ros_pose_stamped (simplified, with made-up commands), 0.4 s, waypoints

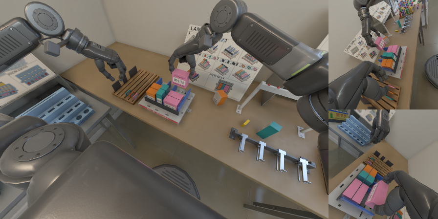R 463 177 204, 0 0 -100, 2 100 0, 66, tips 15 6 124, 23 87 125, 6 87 125, -10 42 56, -22 42 51. L 305 400 207, 0 0 -100, -70 71 0, 16, tips 14 -31 124, 24 -62 125, 6 -62 125, -10 -40 66, -22 -39 60. Base. Head 29 52. Camera 85 40 499, 49 30 -82, 49 -87 -3
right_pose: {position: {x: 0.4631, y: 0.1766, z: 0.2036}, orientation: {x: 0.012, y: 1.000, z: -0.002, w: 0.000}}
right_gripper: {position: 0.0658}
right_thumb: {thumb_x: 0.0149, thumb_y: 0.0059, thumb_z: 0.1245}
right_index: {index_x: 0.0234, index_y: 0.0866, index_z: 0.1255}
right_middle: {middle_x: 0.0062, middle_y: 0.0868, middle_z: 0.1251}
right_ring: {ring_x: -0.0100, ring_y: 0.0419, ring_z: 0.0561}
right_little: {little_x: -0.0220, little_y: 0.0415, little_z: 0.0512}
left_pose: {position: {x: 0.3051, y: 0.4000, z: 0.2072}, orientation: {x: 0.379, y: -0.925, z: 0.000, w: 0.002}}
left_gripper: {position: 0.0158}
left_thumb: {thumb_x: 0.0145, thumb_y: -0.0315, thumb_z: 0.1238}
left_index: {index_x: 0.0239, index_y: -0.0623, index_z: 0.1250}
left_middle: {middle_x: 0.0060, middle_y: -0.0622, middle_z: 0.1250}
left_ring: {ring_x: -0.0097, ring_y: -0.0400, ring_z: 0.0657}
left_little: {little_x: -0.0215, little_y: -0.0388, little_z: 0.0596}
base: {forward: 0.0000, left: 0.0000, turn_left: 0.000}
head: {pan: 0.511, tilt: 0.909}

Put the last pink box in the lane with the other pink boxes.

right_pose: {position: {x: 0.4643, y: 0.1769, z: 0.1541}, orientation: {x: 0.011, y: 1.000, z: -0.001, w: -0.008}}
right_gripper: {position: 0.0512}
right_thumb: {thumb_x: 0.0152, thumb_y: 0.0208, thumb_z: 0.1238}
right_index: {index_x: 0.0236, index_y: 0.0798, index_z: 0.1255}
right_middle: {middle_x: 0.0061, middle_y: 0.0795, middle_z: 0.1246}
right_ring: {ring_x: -0.0100, ring_y: 0.0420, ring_z: 0.0557}
right_little: {little_x: -0.0214, little_y: 0.0408, little_z: 0.0520}
left_pose: {position: {x: 0.3052, y: 0.4003, z: 0.2070}, orientation: {x: 0.379, y: -0.925, z: 0.000, w: 0.002}}
left_gripper: {position: 0.0161}
left_thumb: {thumb_x: 0.0145, thumb_y: -0.0316, thumb_z: 0.1238}
left_middle: {middle_x: 0.0060, middle_y: -0.0621, middle_z: 0.1246}
left_ring: {ring_x: -0.0097, ring_y: -0.0400, ring_z: 0.0650}
left_little: {little_x: -0.0214, little_y: -0.0388, little_z: 0.0597}
base: {forward: 0.0000, left: 0.0001, turn_left: 0.000}
